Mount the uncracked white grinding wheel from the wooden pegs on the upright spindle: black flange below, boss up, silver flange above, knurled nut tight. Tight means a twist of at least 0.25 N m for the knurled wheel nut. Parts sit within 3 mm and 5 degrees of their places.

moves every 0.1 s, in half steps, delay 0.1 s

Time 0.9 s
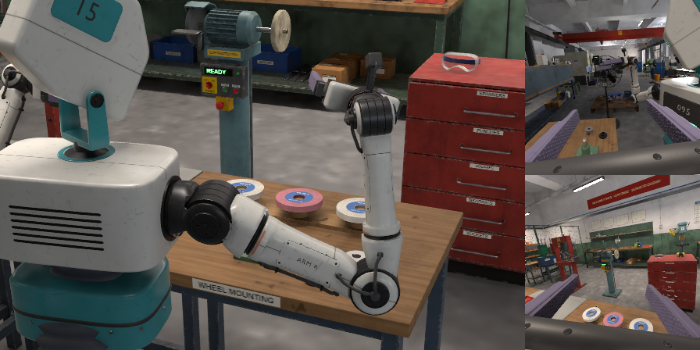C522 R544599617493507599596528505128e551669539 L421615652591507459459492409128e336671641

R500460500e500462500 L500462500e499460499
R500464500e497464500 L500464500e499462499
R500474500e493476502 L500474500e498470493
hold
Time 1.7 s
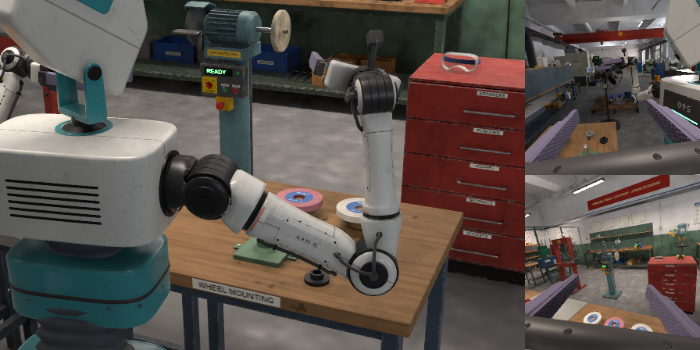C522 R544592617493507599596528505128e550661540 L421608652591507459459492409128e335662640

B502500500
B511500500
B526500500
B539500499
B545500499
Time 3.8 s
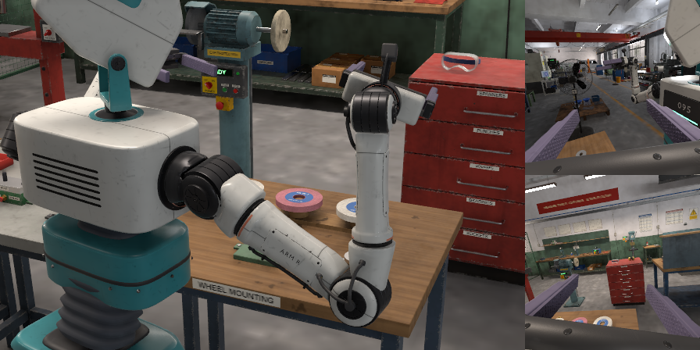C522 R565591580535507593589528465128e536661505 L468608664565507424425492434128e389662691

L500500500500500500500 B500500420
B500500421
B500500423
L500500500 B500500426
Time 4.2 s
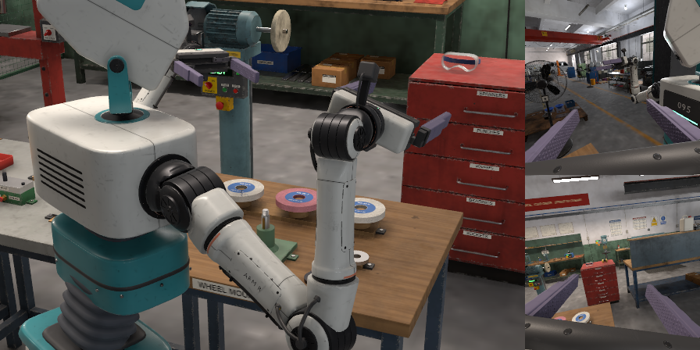C522 R562592546557507582578528444128e516661480 L489608650545507411411492455128e419662696

B500500429
B500500434
B500500440
B500500447
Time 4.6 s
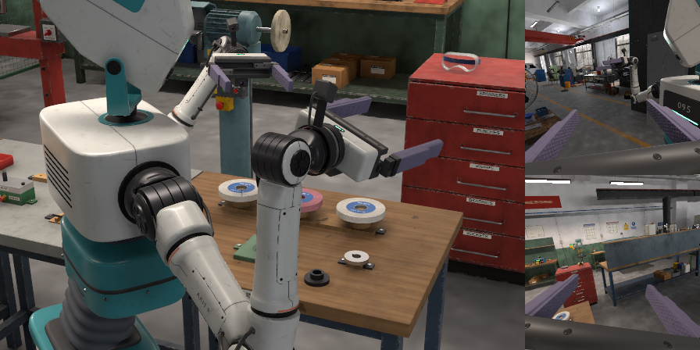C522 R553592517573507568564528429128e495661463 L504608635524507403404492475128e444662694

B500500454
R500500502 B500500461
L498500502 B500500470
R500500502 B500500479
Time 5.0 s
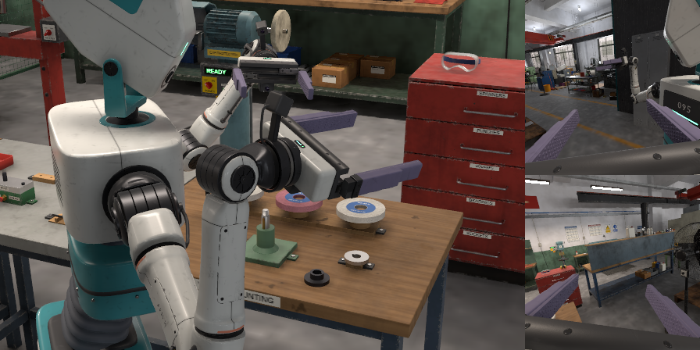C522 R545592500581507558554528421128e481661455 L511608623511507401401492488128e459662691

B500500488
R501500504 L501500502
hold
hold
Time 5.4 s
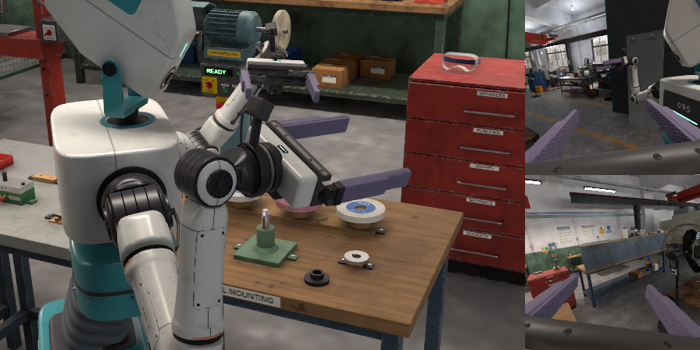C522 R542592497583507555551528419128e478661454 L513608621508507401401492491128e461662690

hold
hold
E504501
E521502
E549506
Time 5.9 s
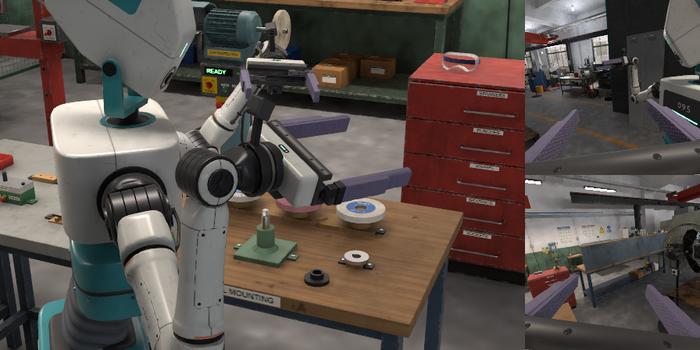C522 R542592497583507555552528419128e478661454 L513608621508507401401492491128e461662690

E582509
E612513
E634516
E648518
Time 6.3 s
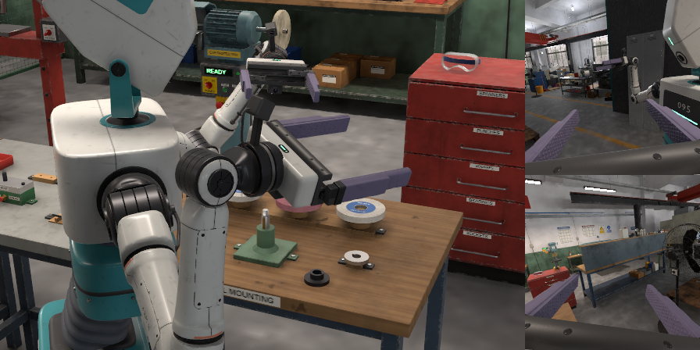C522 R542592497583507555551528419128e478661454 L513608621508507401401492491128e461662690

E652518
E645517
E628515
E603512
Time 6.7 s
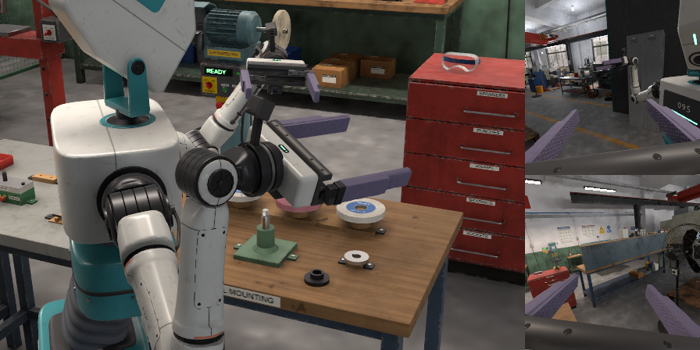C522 R542592497583507555552528419128e478661454 L513608621508507401401492491128e461662690

E570508
hold
hold
hold
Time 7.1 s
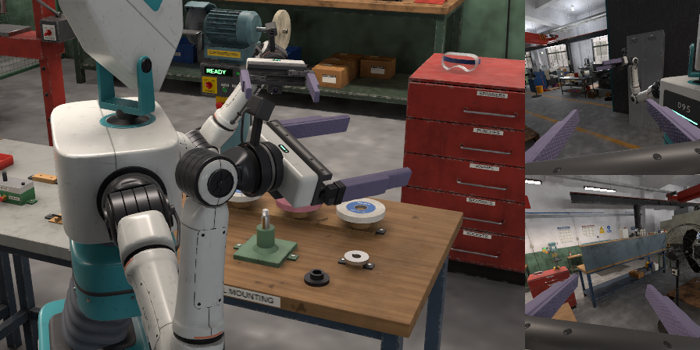C522 R542592497583507555552528419128e478661454 L513608621508507401401492491128e461662690

hold
hold
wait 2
L512508498503494505500
L527516494508486509500
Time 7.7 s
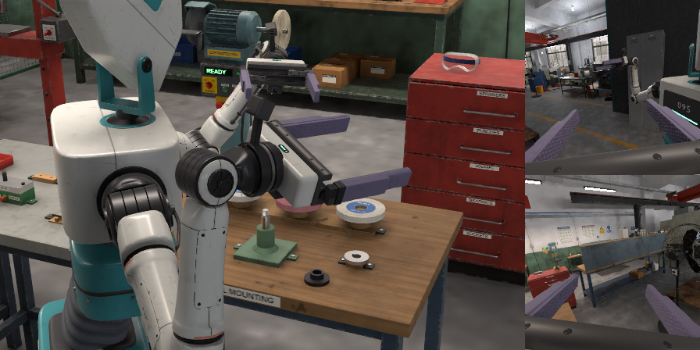C522 R542592497583507555551528419128e478661454 L514608621510508401401490489128e461662690

L537524493511480512500
L544530493513476515500
L545532495514472520500
L544532496514472520500
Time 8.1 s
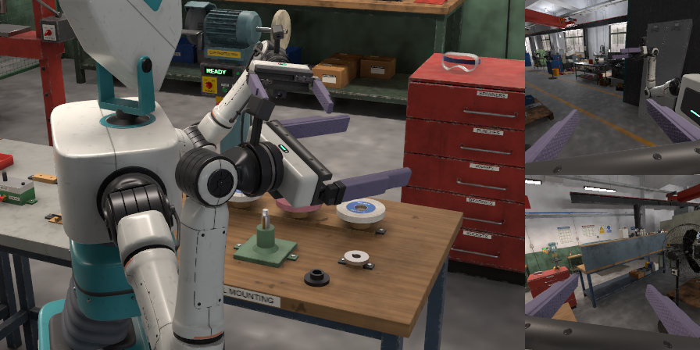C522 R542592497583507555551528419128e478661454 L523614619525520405406481471128e459659693

L546536497515472519500
L549540497515472519500
L546542504514472517500
L539542508514472517500
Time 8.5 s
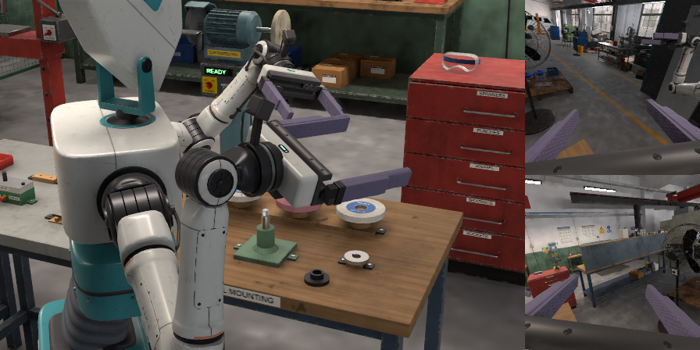C522 R542592497583507555551528419128e478661454 L533623619541535415418472449128e459655696

L533540509515472519500
L528540512515472519500
L521540516515472519500
L515540519515472519500
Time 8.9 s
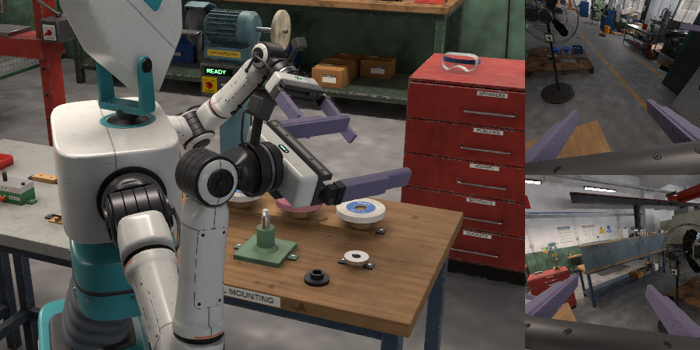C522 R542592497583507555551528419128e478661454 L539632622551550430436469430128e459650698

L512538521515472519500
L507538521515472519500
L501536522515472519500
L497534523515472519500
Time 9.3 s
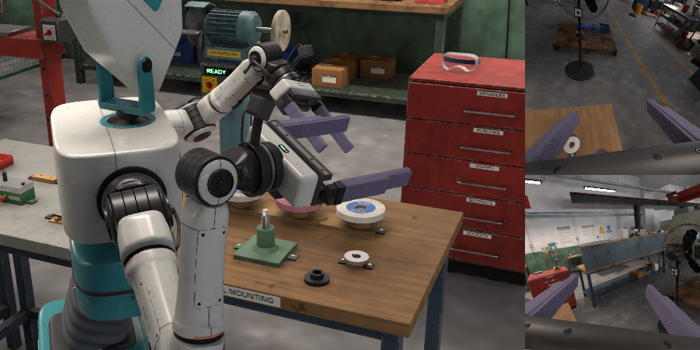C522 R542592497583507555551528419128e478661454 L541641626556565449457470415128e460645698

L492534526515472519500
L487534526515474519500
L479532528515474519500
L472528527515472519500
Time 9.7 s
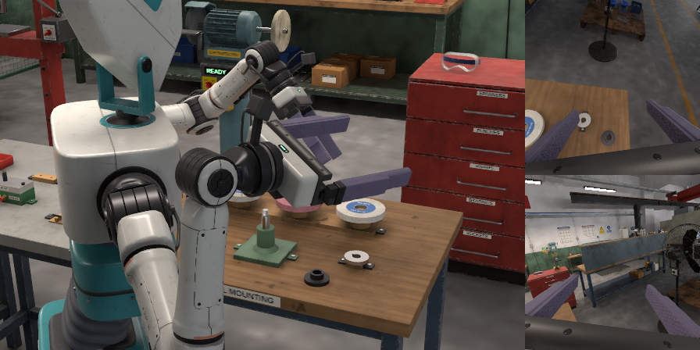C522 R542592497583507555551528419128e478661454 L538648632554578469480476405128e462640698

L466526529515472519500
L462524526515474519500
L459522525515474519500e508466498
L460520523514472520500e506452499
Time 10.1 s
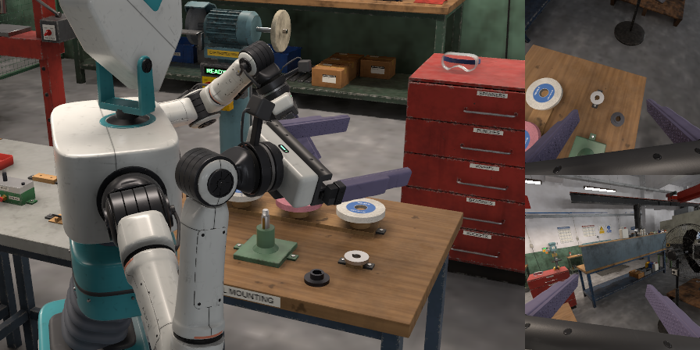C522 R542592497583507555551528419128e478661454 L530653638547588489504486401128e463635698

L460516523514474520500e504448500
Re499500498 L460514523514476520500e503454498
L465512520511480515500e502464496
L475508512508486509500e502476496
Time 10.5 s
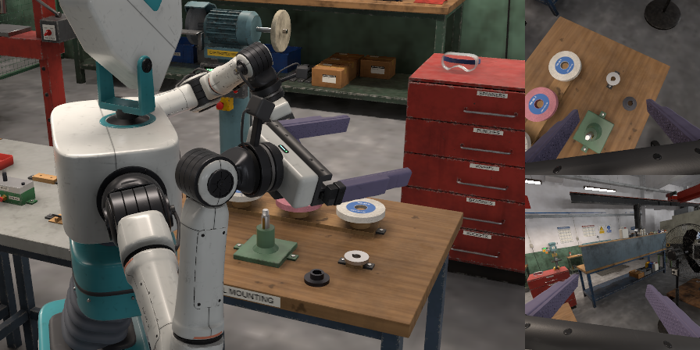C522 R542592497583507555551528419128e478661454 L522657643536593506524497403128e464625698

L485504506
L497500502501498502500
hold
hold
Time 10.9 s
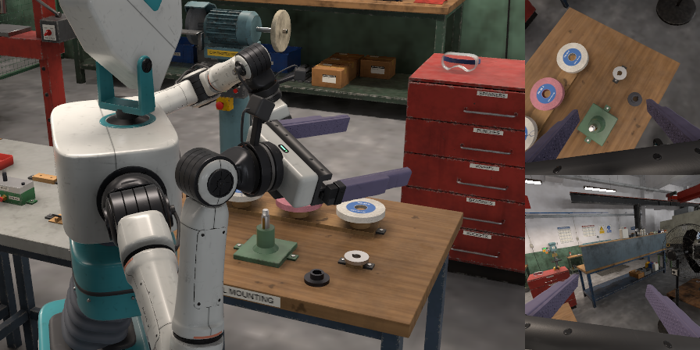C522 R542592497583507555551528419128e478661454 L520657644533594509527500404128e464624698

L506520490500500500492e500496500
L511542482502498499476e503496498
L518562476501498497500e506492494
L522574469501498497463e515504489
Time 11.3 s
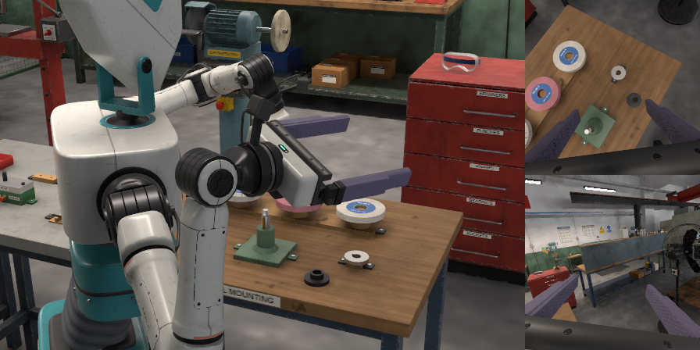C522 R542592497583507555551528419128e478661453 L522665640534594510528500404104e465623697

L523582468500496496500
L524586466500496496484
L524586466500496496500
L524586466500496496485
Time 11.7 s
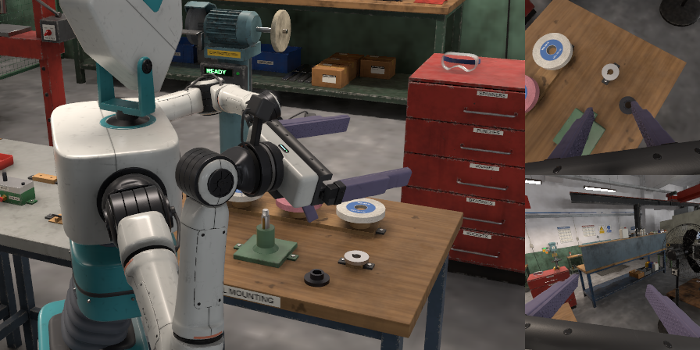C522 R542591497583507555551528419128e478661453 L528684633536593512531500405071e471630692

L523582468501496497500
L520576470501496497493
L516560475
L512540484501498497500
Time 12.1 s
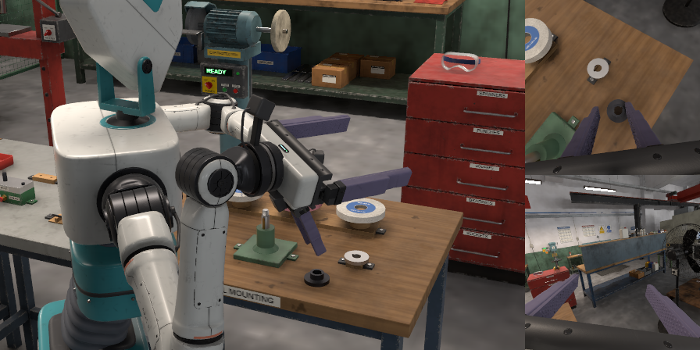C522 R542592497583507555551528419128e478661453 L532701627537592514534500406049e476639686

L507520492
hold
hold
hold
hold
